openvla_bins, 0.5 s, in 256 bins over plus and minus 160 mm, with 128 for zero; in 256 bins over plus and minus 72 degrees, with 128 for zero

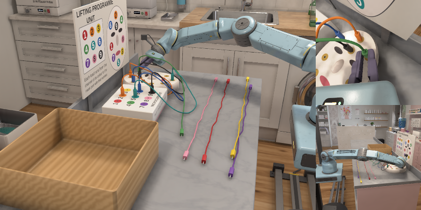R -76 -172 1446, -74 64 -21, -54 -37 75, 11. Base. Camera 554, 0 -90 -44

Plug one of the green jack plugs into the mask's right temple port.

128 130 129 128 128 128 0 128 128 128
